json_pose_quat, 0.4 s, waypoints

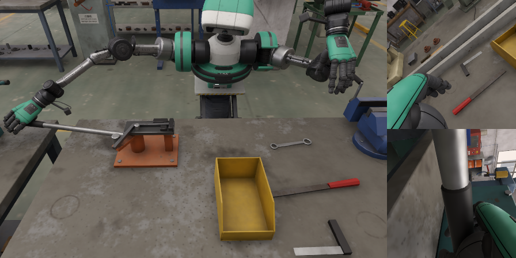R 468 -888 55, 4 -73 -68, 97 -13 19, 20, tips 16 30 124, 21 64 125, 4 65 125, -12 65 122, -27 67 109. L 567 265 326, 1 0 -100, -100 0 -1, 96, tips 15 12 123, 21 -106 124, 4 -106 125, -13 -107 122, -28 -104 102. Camera 1270 -168 707, -77 1 -64, 1 100 0
{"right": {"position": [0.468, -0.888, 0.055], "rotation": [0.321, 0.715, 0.576, -0.233], "gripper": 0.020, "thumb": [0.016, 0.030, 0.124], "index": [0.021, 0.064, 0.125], "middle": [0.004, 0.065, 0.125], "ring": [-0.012, 0.065, 0.122], "little": [-0.027, 0.067, 0.109]}, "left": {"position": [0.567, 0.265, 0.326], "rotation": [0.001, -0.709, 0.706, -0.003], "gripper": 0.096, "thumb": [0.015, 0.012, 0.123], "index": [0.021, -0.106, 0.124], "middle": [0.004, -0.106, 0.125], "ring": [-0.013, -0.107, 0.122], "little": [-0.028, -0.104, 0.102]}}

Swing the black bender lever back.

{"right": {"position": [0.480, -0.885, 0.055], "rotation": [0.314, 0.718, 0.571, -0.244], "gripper": 0.005, "thumb": [0.015, 0.050, 0.119]}, "left": {"position": [0.567, 0.266, 0.326]}}
